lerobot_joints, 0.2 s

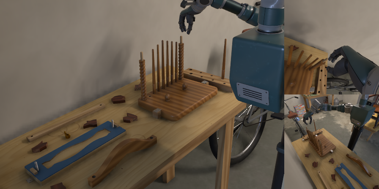R joints 74 61 -53 107 52 -91 52, 587 -300 1109, 10 -6 -99, 95 -30 11, 21, tips 15 29 124, 23 64 125, 7 65 125, -9 40 65, -21 39 60. Torso joints 696. Base. Camera -337 947 1558, 63 -63 -46, -72 -69 -5
{"j1.pos": 74.4, "j2.pos": 60.8, "j3.pos": -52.6, "j4.pos": 107.1, "j5.pos": 51.6, "j6.pos": -91.1, "j7.pos": 51.5, "grip.pos": 21, "thumb_x.pos": 15.1, "thumb_y.pos": 29.0, "thumb_z.pos": 124.5, "index_x.pos": 23.2, "index_y.pos": 64.5, "index_z.pos": 125.0, "middle_x.pos": 6.5, "middle_y.pos": 64.7, "middle_z.pos": 124.9, "ring_x.pos": -9.5, "ring_y.pos": 40.2, "ring_z.pos": 65.4, "little_x.pos": -21.5, "little_y.pos": 38.8, "little_z.pos": 59.6, "t1.pos": 695.8, "forward.pos": 0.0, "left.pos": 0.0, "turn_left.pos": 0.0}

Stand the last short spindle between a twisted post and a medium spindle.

{"j1.pos": 70.0, "j2.pos": 72.7, "j3.pos": -48.4, "j4.pos": 111.6, "j5.pos": 60.7, "j6.pos": -83.0, "j7.pos": 43.7, "grip.pos": 22, "thumb_x.pos": 15.0, "thumb_y.pos": 29.1, "thumb_z.pos": 124.5, "index_x.pos": 23.2, "index_y.pos": 65.3, "index_z.pos": 125.8, "middle_x.pos": 6.5, "middle_y.pos": 64.7, "middle_z.pos": 124.8, "ring_x.pos": -9.5, "ring_y.pos": 40.0, "ring_z.pos": 64.8, "little_x.pos": -21.2, "little_y.pos": 38.8, "little_z.pos": 59.2, "t1.pos": 695.8, "forward.pos": 0.0, "left.pos": 0.0, "turn_left.pos": 0.0}
